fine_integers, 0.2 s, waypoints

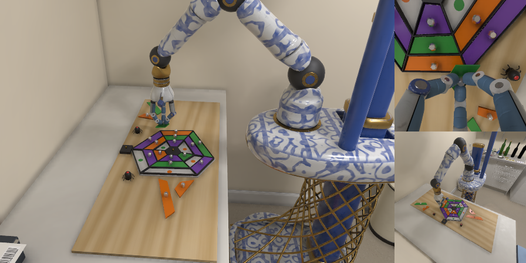R 539 -85 72, 0 -1 -100, 92 -40 0, 8, tips 0 -11 146, 11 6 146, -10 6 147. Base. Camera 348 993 675, 5 -86 -51, -100 -7 2
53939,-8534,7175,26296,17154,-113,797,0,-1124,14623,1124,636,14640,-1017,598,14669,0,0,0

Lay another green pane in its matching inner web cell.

53080,-2475,6717,26389,17112,-122,0,0,-546,14325,392,209,14235,-308,166,14266,-31,-69,-5
